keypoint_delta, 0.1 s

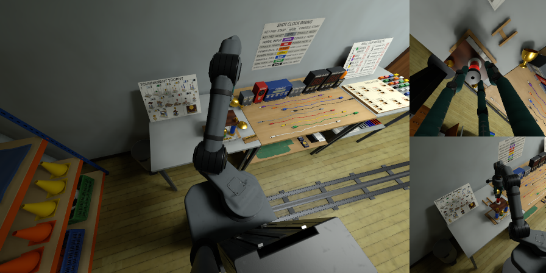R 113 570 639, 0 100 1, -26 0 97, 49. Base. Head -17 56. Camera 1614, 0 83 56, 100 0 0

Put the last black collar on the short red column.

R502502500498499504500499496 B500500500
